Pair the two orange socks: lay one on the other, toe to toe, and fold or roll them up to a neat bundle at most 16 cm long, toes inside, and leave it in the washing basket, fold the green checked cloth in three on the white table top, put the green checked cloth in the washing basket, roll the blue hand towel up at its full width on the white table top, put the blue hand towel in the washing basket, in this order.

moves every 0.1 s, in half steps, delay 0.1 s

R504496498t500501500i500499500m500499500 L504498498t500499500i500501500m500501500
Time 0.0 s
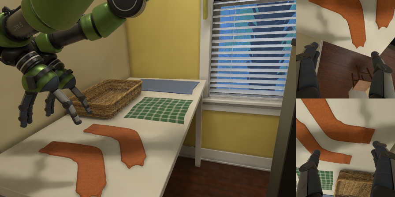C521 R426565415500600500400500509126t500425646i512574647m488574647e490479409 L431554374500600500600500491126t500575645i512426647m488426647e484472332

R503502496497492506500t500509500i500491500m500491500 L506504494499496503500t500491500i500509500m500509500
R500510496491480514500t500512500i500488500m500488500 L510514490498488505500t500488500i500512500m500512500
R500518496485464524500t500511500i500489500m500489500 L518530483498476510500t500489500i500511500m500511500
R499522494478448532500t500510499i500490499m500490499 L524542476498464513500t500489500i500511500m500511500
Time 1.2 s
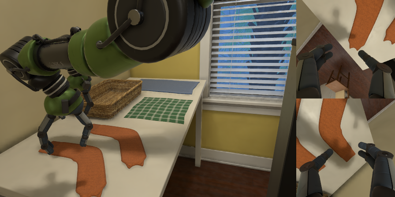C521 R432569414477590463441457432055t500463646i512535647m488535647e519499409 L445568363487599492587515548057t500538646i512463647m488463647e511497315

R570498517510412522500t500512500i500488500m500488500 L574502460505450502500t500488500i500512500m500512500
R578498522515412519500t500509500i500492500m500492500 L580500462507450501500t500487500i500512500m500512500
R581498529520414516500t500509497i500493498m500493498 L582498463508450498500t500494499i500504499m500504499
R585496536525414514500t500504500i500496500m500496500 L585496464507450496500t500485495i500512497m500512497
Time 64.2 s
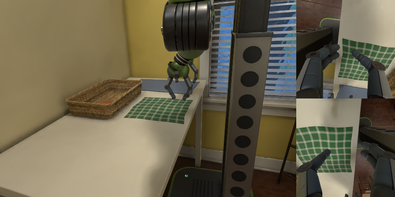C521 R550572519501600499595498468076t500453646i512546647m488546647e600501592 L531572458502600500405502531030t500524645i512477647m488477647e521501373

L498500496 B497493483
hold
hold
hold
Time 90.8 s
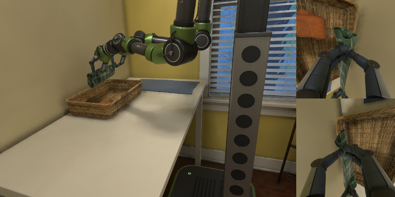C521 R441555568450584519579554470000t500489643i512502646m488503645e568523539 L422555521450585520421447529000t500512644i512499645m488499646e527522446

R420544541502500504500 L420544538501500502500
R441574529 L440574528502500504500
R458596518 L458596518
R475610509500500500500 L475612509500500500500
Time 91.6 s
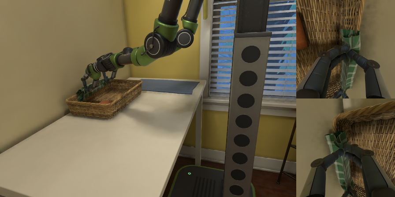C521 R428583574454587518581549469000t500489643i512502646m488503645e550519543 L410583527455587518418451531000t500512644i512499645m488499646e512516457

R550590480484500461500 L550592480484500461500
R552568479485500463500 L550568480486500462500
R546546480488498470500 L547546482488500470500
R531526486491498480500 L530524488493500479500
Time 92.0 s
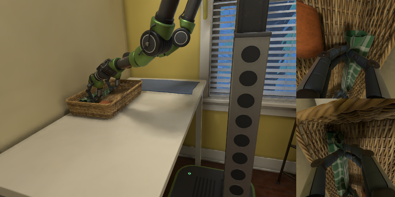C521 R436596571473596511589529466000t500489643i512502646m488503645e547518543 L417597524473596511410471534000t500512644i512499645m488499646e509515460

hold
L508502498
L504500498
hold
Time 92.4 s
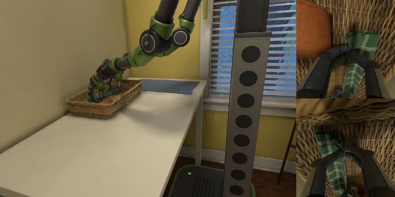C521 R438598570477597509591524466000t500489643i512502646m488503645e546517543 L420598523478597509409476534000t500512644i512499645m488499646e509515460

hold
hold
hold
L501498497
hold
L503496496
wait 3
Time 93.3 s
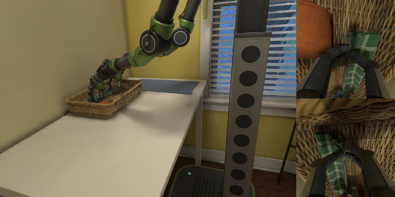C521 R438598570477597509591524466000t500489643i512502646m488503645e546517543 L420598523478597509409476534000t500512644i512499645m488499646e509515460

hold
R506498499t500519490i500483491m500486493 L504498498t500476487i500515491m500519489
R508496498t500508496i500497496m500499497 L505496497t500489494i500501497m500504495
R510494497t500493501i500515500m500514501 L509496495t500506500i500484501m500485500
R510494497t500486503i500522501m500521502 L511494494t500514501i500478501m500480500
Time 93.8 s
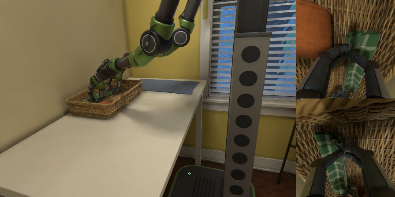C521 R438598570477597509591524466000t500489643i512504645m488505644e547518543 L420598523478597509409476534000t500511643i512497645m488497646e510515459

R511494494t500483503i500522501m500521502 L511494494t500517503i500477502m500477501
R511496494t500490502i500513501m500512501 L512494496t500511502i500487501m500486501
R511494494i500504500m500504500 L512494496t500504501m500494501
R512490496500502496500 L512490496i500499500m500499500
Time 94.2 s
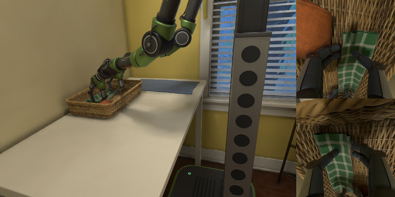C521 R440597569477597509591524466034t500474646i512525646m488525646e549518543 L422597522478597509409476534033t500526646i512475646m488476647e512516458

R514466497490502473500 L517466493
R519436492481502451500 L524436490
R519398490480500450500 L527402488
R523378488483500459500 L526380489
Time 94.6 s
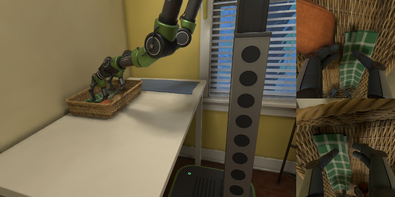C521 R442592569492600504593509463034t500474646i512525646m488525646e545517544 L424591521478597509409476534034t500526646i512475646m488475647e517518454

R527376490489508474500 L527378490
R528390494491522482500 L530392493
R533422498492546486500 L538424498499498498500
R536452504492568486500 L542454502499496498500
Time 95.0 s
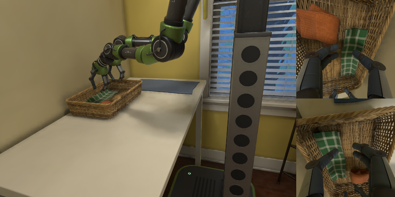C521 R446573567506600497590493458034t500474646i512525646m488525646e544516544 L428573520478597510409476534034t500526646i512475646m488475646e522520450

R538478507491586487500 L548480504498496496500
R540492511489594488500 L548492506498496496500
R542498511488598490500 L551498507498496496500
R544500510487600493500 L553500506498494496500
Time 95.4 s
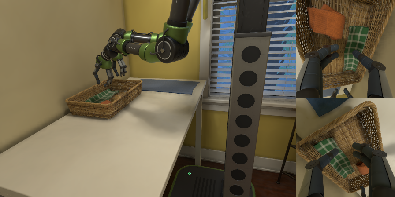C521 R452569568510599487562484423034t500474646i512525646m488525646e543516545 L435569521479597508408478532034t500526646i512475646m488475646e525521449

R546500510487600493500 L553500506
R545500508486600496500 L553498506498494496500
R546500510485600497500 L551500507
R546500510484600500500 L551502507500496496500
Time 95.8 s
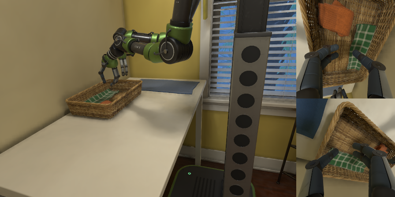C521 R459570569502597476512476404034t500474646i512525646m488525646e544517546 L444569522481598507407479530034t500526646i512475646m488475646e528522447

R548502509485600501500 L552500508500496496500
R547502507486598503500 L553500506500494496500
R547500507488598507500 L553500506
R547500507488600507500 L553500506498494496500
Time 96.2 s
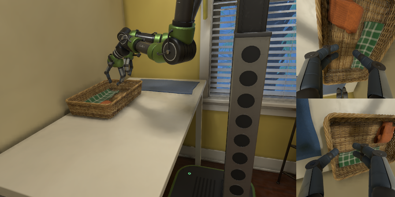C521 R466570571486595471461467414034t500474646i512525646m488525646e550519546 L452570523483598506406482527034t500526646i512475646m488475646e531522446

R547500507489600508500 L551500507498496496500
R548502506490600510500 L551500507498496496500
R548502504491598514500 L551500507500496496500
R548502504493600513500 L553500506500496496500
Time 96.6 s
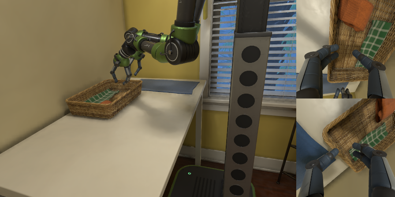C521 R473570572466592478424460449034t500474646i512525646m488525646e560521544 L460570524484599505405483525034t500526646i512475646m488475646e533523444

R547500502496600514500 L552500504500494496500
R547500502498600513500 L553500506
R545500503498600510500 L551500507498494496500
R542500502499600507500 L551500507498496496500
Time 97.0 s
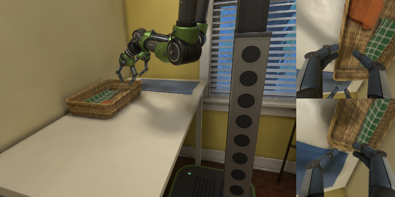C521 R480570573453588499412453496034t500474646i512525646m488525646e571523540 L468570525486599504404485523034t500526646i512475646m488475646e535523443

R542502502500600504500 L551500507500496496500
R542502502500600504500 L552500504500496496500
R542500502500600500500 L553500506500494496500
R542500502496600497500 L552500504
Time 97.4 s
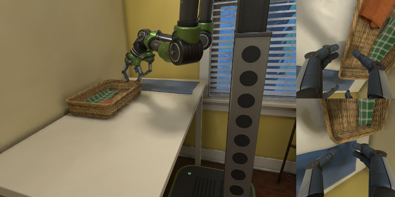C521 R486571575456587524424450542034t500474646i512525646m488525646e578524537 L476570527488599504403487520034t500526646i512475646m488475646e536523442

R540498503495600496500 L553500506500494496500
R540500506494600497500 L551500507500496496500
R540500506494600497500 L551500507500496496500
R540500506492600498500 L551500507500496496500
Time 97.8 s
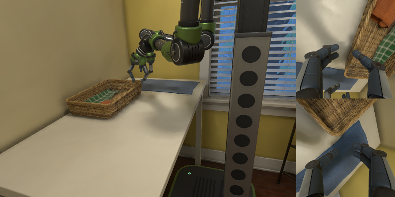C521 R493571576477588541457453577034t500474646i512525646m488525646e579524537 L484570528490599503402489518034t500526646i512475646m488475646e537523442

R540500506492600498500 L553500506498496496500
R540500506491600500500 L553500506498494496500
R540500506492600502500 L553500506498496496500
R540500508492600502500 L551500507500494496500
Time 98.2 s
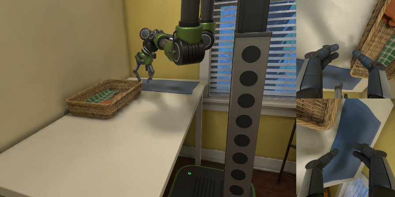C521 R499571578501590543504457590034t500474646i512525646m488525646e579524537 L493571529492600502402491515034t500526646i512475646m488475646e537523442

R540500508492600502500 L550500505500496496500
R540500508493600504500 L551500507500496496500
R540500508494600506500 L552500504500496496500
R541500510494600506500 L553500506500496496500
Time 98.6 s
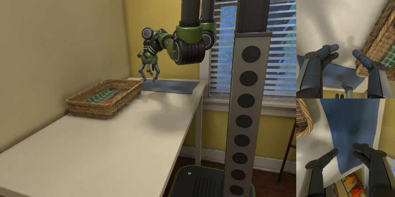C521 R505571579519592534546461579034t500474646i512525646m488525646e580524537 L500571530493600502401493513034t500526646i512475646m488475646e538523443

R541500510497600506500 L552500504500494496500
R543500509496600509500 L551500507500494496500
R546500510492600523500 L553502506500494496500
R546498510489596540500 L550502505500496496500
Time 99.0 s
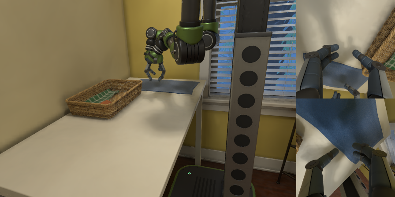C521 R513572580531594515586466538034t500474646i512525646m488525646e585523533 L509571531496600501401496510034t500526646i512475646m488475646e539523444

R542500507490582558500 L545500503
R536498504495564564500 L535500502499498498500
R523496501500540550500 L521498500499498498500
hold
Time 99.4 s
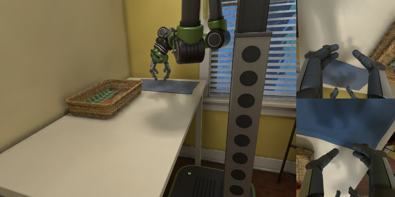C521 R518572582505600500600495497034t500474646i512525646m488525646e596520520 L516571532497600501400497508034t500526646i512475646m488475646e539523445

hold
L500500500
hold
hold
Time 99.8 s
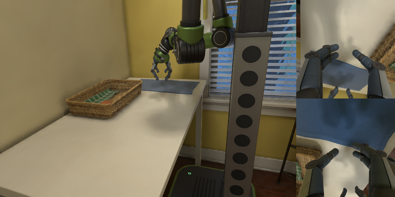C521 R519572582497600500600503492034t500474646i512525646m488525646e597520518 L516571532498600501400498508034t500526646i512475646m488475646e539523445

hold
R503500496
R502500495
hold
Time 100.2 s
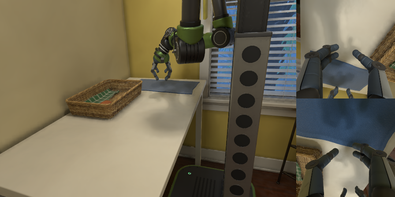C521 R519572582497600500600503492034t500474646i512525646m488525646e598520518 L516571533498600501400498508034t500526646i512475646m488475646e539523445

hold
hold
B500500499
B497496491
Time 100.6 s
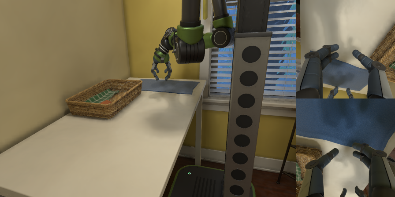C521 R519572581497600500600503492034t500474646i512525646m488525646e598520517 L516571533498600501400498508034t500526646i512475646m488475646e539523445

B492490475
B486482457
B481476443
B477472435
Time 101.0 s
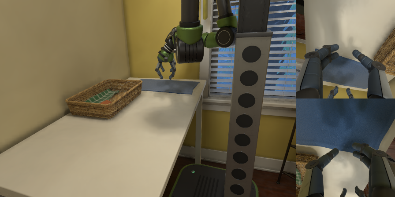C521 R536572590498600501598502481034t500474646i512525646m488525646e609520519 L528571542498600501402498518034t500526646i512475646m488475646e543523453

B476472431
B477473433
B480476441
B485481455
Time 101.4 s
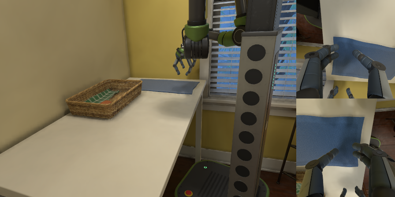C521 R573572604497600501593503463034t500474646i512525646m488525646e629520519 L556571558498600501407498536034t500526646i512475646m488475646e552523467

R495498496 B491489472
B496496488
hold
hold
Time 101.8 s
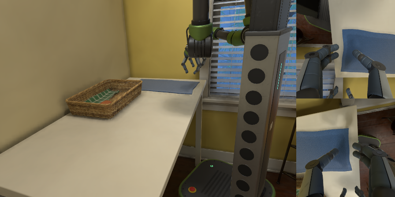C521 R582572605497600501591503459034t500474646i512525646m488525646e635520518 L563571560498600501409498541034t500526646i512475646m488475646e554523470

hold
hold
hold
hold
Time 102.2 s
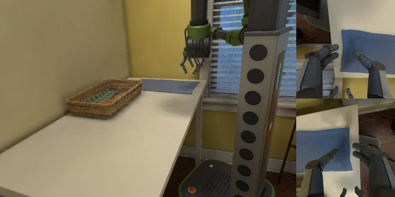C521 R582572605498600501591503459034t500474646i512525646m488525646e634520518 L562571560498600501409498541034t500526646i512475646m488475646e554523470

hold
hold
R499520498t500502500 L499522498t500498500i500501500m500501500
R500546500t500504499i500499500m500498500 L500548500t500497499i500502500m500502500
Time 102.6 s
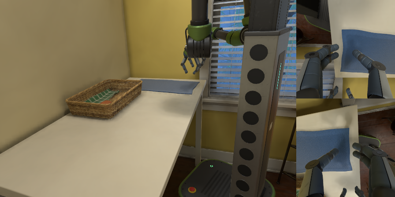C521 R582572605498600501591503459034t500474646i512525646m488525646e634520518 L562572560498600501409498541033t500526646i512475646m488475646e554523470

R501582502t500512496i500492498m500492498 L501584502t500489497i500507498m500507498
R501604502t500503499i500499500m500499500 L502608504t500497499i500501500m500501500
R501612502t500510497i500492498m500493498 L501616502t500492498i500506499m500506499
R501606502500502500500t500496502i500501501m500501501 L501610502t500504501i500499501m500499501
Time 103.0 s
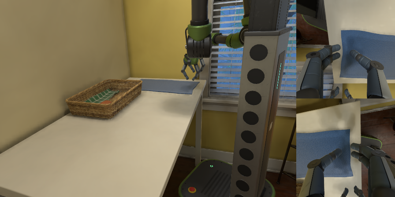C521 R582587606498600501591502459022t500482643i512521645m488521645e633520520 L563587561498600501409498541022t500519644i512479646m488479646e555523471

R500590500t500502500i500497500m500497500 L500592500502502499500
R500572500t500494502i500503501m500502501 L501574497t500505502
R500552500i500502501m500502501 L501552497
R501536497m500502501 L501536497
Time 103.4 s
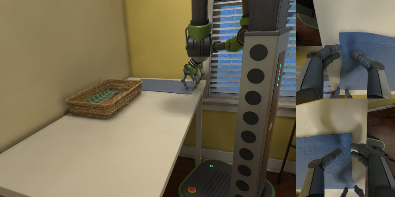C521 R582600606498600501591502458024t500479645i512520646m488520646e632521522 L563600561498600501409498542027t500523645i512479646m488479646e555522473

hold
R501508497
L501506497
Rt500498501
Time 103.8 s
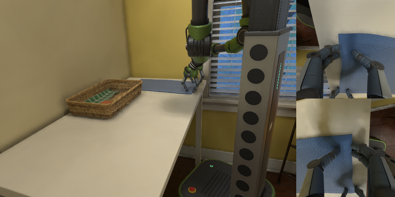C521 R582602606497600501591503458026t500479645i512521646m488521647e632521523 L563602561498600502409497542027t500522645i512479646m488479646e556522474

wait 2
R501504497499500498500t500503501i500495500m500495500 Lt500495500i500504500m500505500
L499506498498500496500
R499504498498500496500t500504500m500495500 L499506498497500495500t500498500i500504500m500505500
R501504497497500495500t500505500i500495500m500495500 Lt500502500i500504500m500505500
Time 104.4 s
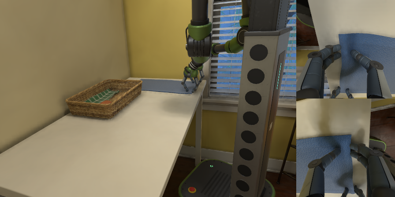C521 R581602607498600501591503458020t500480646i512517646m488517647e632521523 L562602562499600502409498542020t500520645i512482646m488483647e555522474

Rt500501500i500495500m500495500 L501506497497500495500i500504500m500505500
R503504496497500495500i500495500m500495500 L501506497497500495500i500504500m500505500
R503504496497500495500t500499500i500495500m500495500 L501504497497500495500i500504500m500505500
R501504497496500493500i500495500m500495500 L501504497497500495500i500504500m500505500
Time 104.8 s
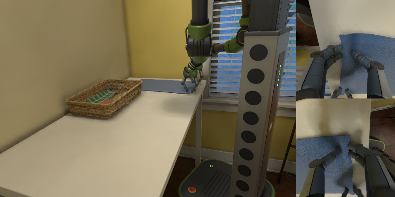C521 R581602607500600501591501458014t500481645i512512647m488512647e632521524 L563602562501600501409500542017t500521645i512486646m488488647e555522474

Ri500495500m500495500 L501506497497500495500i500504500m500505500
R501506497497500495500i500495500m500495500 L499506498497500495500i500504500m500505500
R503506496497500495500i500495500m500495500 L500506496497500495500i500504500m500505500
R503506496497500495500i500495500m500494500 L500506496497500495500t500502501i500505500m500505500
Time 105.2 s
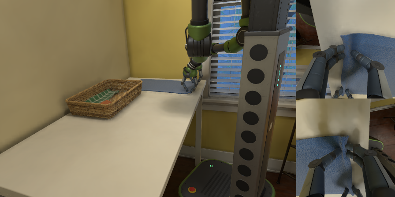C521 R581602607502600500591498458008t500481645i512506647m488506647e632521525 L563602562503600500409502542012t500521645i512491646m488494647e555522474

Ri500495500m500494500 Li500505500m500506500
Ri500499499m500499499 Li500505500
Rt500511496i500492496m500492496 Li500505500
Rt500522490i500485491m500485491 Li500505500
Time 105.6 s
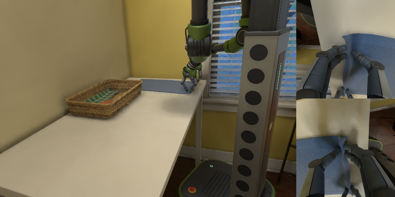C521 R581602607503600499591497458002t500482645i512502646m488501646e632521525 L563602562504600500409504541007t500522645i512496647m488499647e555522474

Rt500527486i500480489m500480488 Lt500496499i500504498m500505497
Rt500524488i500482490 Lt500485495i500511494m500513493
Lt500476489i500517489m500519488
Lt500475488i500518489m500519488
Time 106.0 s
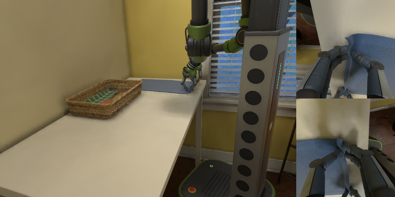C521 R581602606503600499591496458000t500486643i512500645m488500645e632521525 L563602562504600499409504542000t500519643i512500645m488502645e555522474

Lt500476489i500517490
Lm500519489
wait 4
R501492497503500505500 L498494496501500506500
R499480498505500513500 L496482497505500513500
R492464502509500520500 L491466500508500519500
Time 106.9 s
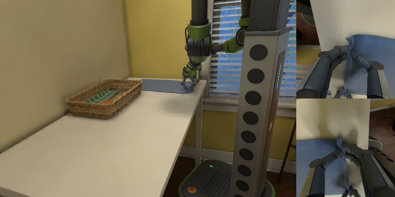C521 R581602606502600499591498458000t500486643i512500645m488500645e632521524 L562602562503600500409503542000t500518643i512500644m488502645e555522474

R483452507509500520500 L482452505509500520500
R467446515505500509500 L466446513505500509500
R450450522498500492500 L450450520497500495500
R435464530491500480500 L435466528491500480500
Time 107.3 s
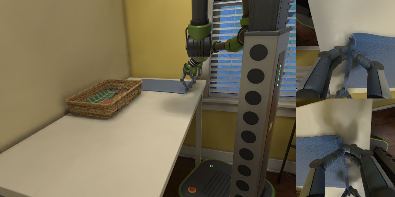C521 R578595608494600503590507458000t500486643i512500645m488500645e633521524 L559595563494600503409494542000t500518643i512501644m488502645e555523473

R426484535487500471500 L425486533487500471500
R424512536485500467500 L423512534485500467500
R426530535486500469500 L425532533486500469500
R440538528490500476500 L439540526490500476500
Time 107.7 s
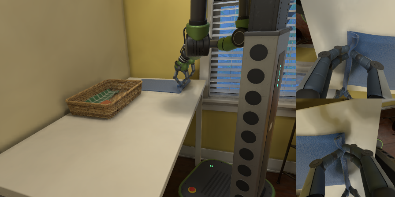C521 R569592612507600497591493458000t500486643i512500645m488500645e628523535 L550593567508600497409508542000t500518643i512500644m488502645e553522477

R456534519493500483500m500482490 L455536517493500483500
R475522509 L474524507
hold
hold
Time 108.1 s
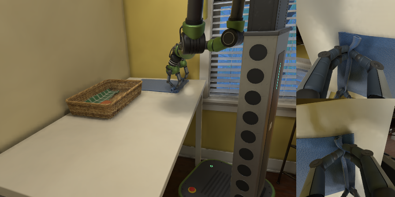C521 R560598616519598492589480459000t500486643i512500645m488500645e619523548 L541599571520598492411521541000t500518643i512500645m488502645e550520485

hold
hold
hold
R496500502502500504500t500520490i500486492m500485491 L496500500502500504500t500479491i500513492m500516490
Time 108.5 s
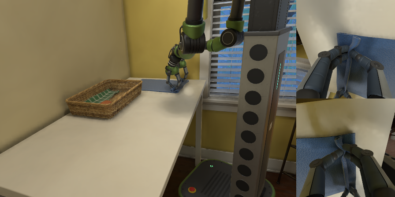C521 R560599616519598492589480459000t500486643i512500645m488500645e619523548 L541599571519598492411521541000t500518643i512500645m488502645e550520485

R493500504503500505500t500510496i500498497m500498497 L492500502504500507500t500488496i500501497m500502496
R488500504505500509500t500498501i500513501m500513501 L488500504503500510500t500498501i500486501m500485500
R487498505504500512500t500494503i500518502m500518502 L487498505503500510500t500503502i500482502m500480501
R485496506504500512500t500491503i500519502m500519501 L486496503506500511500t500505503i500482502m500480502
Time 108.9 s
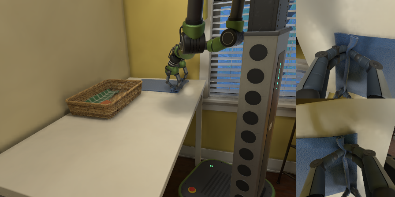C521 R558599617515599494590484459007t500485644i512510645m488509646e619523548 L539599572515599493410517541009t500516644i512490645m488491645e550520485

R485494506504500512500t500494502i500511501m500511501 L488494504506500511500i500490501m500488501
R488492504506500511500i500504500m500504500 L490492503506500511500i500496501m500496501
R492488502506500511500 L492490502506500511500i500501500
R496472500507500512500i500499500 L496472500507500512500i500501500m500501500
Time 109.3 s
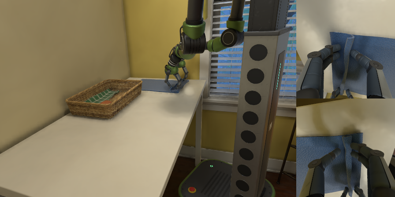C521 R556598618509600496590490458023t500479646i512520646m488520646e620523547 L537598573510599496410510542023t500521646i512480647m488480647e550520484

R501458497508500516500 L501458497508500516500
R520462487511500521500 L521462489510500522500
R543480475511500526500 L539480479511500526500
R558508469510500524500 L553508472510498524500
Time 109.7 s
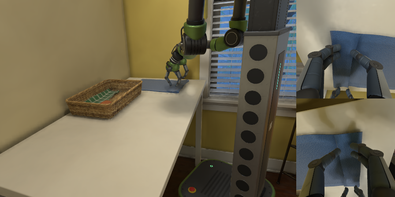C521 R558593617499600501591502458023t500479646i512519646m488520646e625524540 L539593572499600501409499542023t500521646i512481647m488480647e552521479

R559528471509500520500 L554528474510500519500
R542540480507500512500 L540540481507500512500
R523544488 L521546489504500507500
R508540494 L507538496
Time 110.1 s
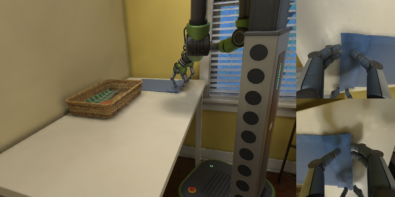C521 R565597614490599505590511459023t500479646i512519646m488520646e629523533 L546597569490599505410489542023t500521646i512481647m488480647e554522477

R501530497 L501530497
L501518497
R501508497 L501508497
Rt500501500
